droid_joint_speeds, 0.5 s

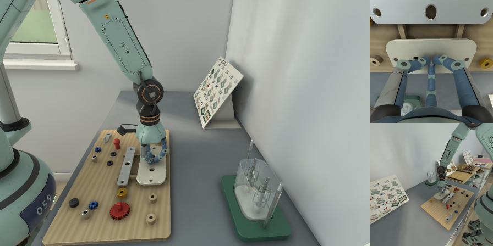R joints -16 28 122 -3 25 -41, 394 119 48, 1 1 -100, 51 86 1, 7, tips 0 -11 146, 10 6 146, -10 5 146. Torso joints 313. Base. Camera 442 -410 492, 9 86 -49, 100 -8 4

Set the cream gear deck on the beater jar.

[0.02, -0.05, -0.02, 0.01, 0.07, 0.15, 1.00, 0.000, 0.001, -0.001, -0.001, -0.002, -0.001, 0.001, 0.000, 0.000, 0.000, 0.000, 0.000, 0.000]
